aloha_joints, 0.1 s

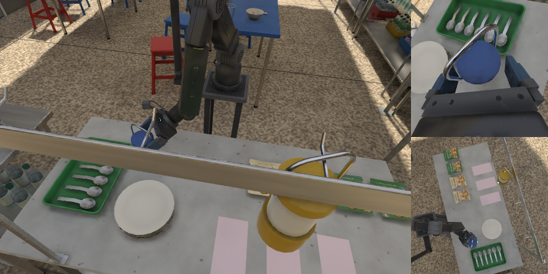R joints 17 37 129 52 -43 166, 339 -241 870, 41 -69 -59, -86 -51 0, 94. Camera 874 43 1507, -67 -10 -73, -18 98 3
[0.303, 0.638, 2.244, 0.905, -0.756, 2.890, 1.00]

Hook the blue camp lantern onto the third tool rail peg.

[0.325, 0.667, 2.211, 0.883, -0.750, 2.892, 1.00]
